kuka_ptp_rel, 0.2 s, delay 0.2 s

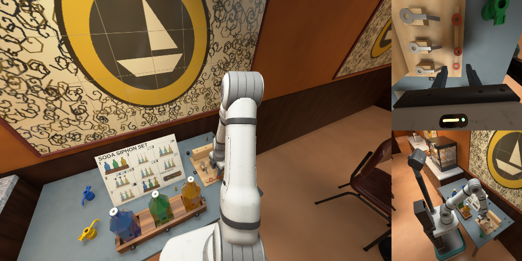R joints 19 36 127 0 17 57, 447 -132 843, 0 0 -100, -97 -26 0, 42. Torso joints 538. Base. Camera 5 126 1578, 73 -21 -65, -28 -96 0

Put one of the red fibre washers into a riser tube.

PTP_REL {A1 0.41, A2 2.27, A3 -0.63, A4 -0.04, A5 -1.80, A6 0.25}
